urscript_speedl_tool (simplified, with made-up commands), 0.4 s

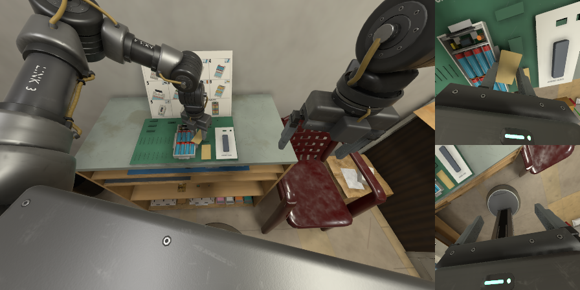R 203 260 177, 0 100 0, 98 0 -21, 110. L -81 493 405, 0 100 0, 90 0 -44, 40. Base. Camera 1431, 0 81 58, 100 0 0

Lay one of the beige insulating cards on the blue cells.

right: speedl(in_tool([0.000, 0.000, 0.000, 0.00, 0.00, 0.00]), a=5)
right: rq_move(0)
left: speedl(in_tool([-0.105, -0.038, 0.010, 0.01, 0.00, 1.51]), a=5)
left: rq_move(167)
set_base([0.000, 0.000, 0.000])
